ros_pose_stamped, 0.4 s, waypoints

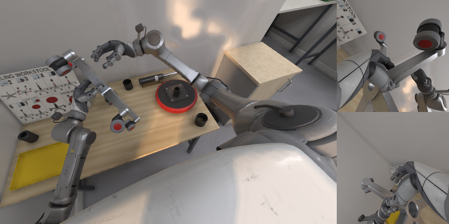R 634 33 1103, -37 91 -21, 93 37 -2, 55, tips 13 15 134, 25 87 135, 6 87 135, -11 44 71. L 613 84 1018, 26 -94 20, -96 -27 0, 29, tips 15 -27 134, 24 -72 135, 10 -73 135, -11 -47 60. Base. Head -25 57. Camera 121 -29 1412, 49 -23 -84, -42 -91 0
right_pose: {position: {x: 0.6336, y: 0.0327, z: 1.1031}, orientation: {x: -0.442, y: -0.640, z: -0.344, w: 0.526}}
right_gripper: {position: 0.0554}
right_thumb: {thumb_x: 0.0128, thumb_y: 0.0152, thumb_z: 0.1341}
right_index: {index_x: 0.0252, index_y: 0.0867, index_z: 0.1352}
right_middle: {middle_x: 0.0065, middle_y: 0.0870, middle_z: 0.1353}
right_ring: {ring_x: -0.0109, ring_y: 0.0437, ring_z: 0.0710}
left_pose: {position: {x: 0.6134, y: 0.0836, z: 1.0182}, orientation: {x: 0.504, y: -0.383, z: 0.616, w: 0.469}}
left_gripper: {position: 0.0295}
left_thumb: {thumb_x: 0.0147, thumb_y: -0.0273, thumb_z: 0.1340}
left_index: {index_x: 0.0245, index_y: -0.0725, index_z: 0.1350}
left_middle: {middle_x: 0.0102, middle_y: -0.0734, middle_z: 0.1346}
left_ring: {ring_x: -0.0108, ring_y: -0.0471, ring_z: 0.0601}
base: {forward: 0.0000, left: 0.0000, turn_left: 0.000}
head: {pan: -0.431, tilt: 0.998}

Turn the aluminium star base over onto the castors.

right_pose: {position: {x: 0.6319, y: 0.0310, z: 1.1040}, orientation: {x: -0.442, y: -0.641, z: -0.344, w: 0.525}}
right_gripper: {position: 0.0556}
right_thumb: {thumb_x: 0.0123, thumb_y: 0.0150, thumb_z: 0.1341}
right_middle: {middle_x: 0.0064, middle_y: 0.0872, middle_z: 0.1354}
right_ring: {ring_x: -0.0102, ring_y: 0.0432, ring_z: 0.0717}
left_pose: {position: {x: 0.6115, y: 0.0818, z: 1.0226}, orientation: {x: 0.500, y: -0.380, z: 0.619, w: 0.471}}
left_gripper: {position: 0.0149}
left_thumb: {thumb_x: 0.0227, thumb_y: -0.0803, thumb_z: 0.1050}
left_index: {index_x: 0.0220, index_y: -0.0445, index_z: 0.1232}
left_middle: {middle_x: 0.0051, middle_y: -0.0481, middle_z: 0.1222}
left_ring: {ring_x: -0.0108, ring_y: -0.0472, ring_z: 0.0601}
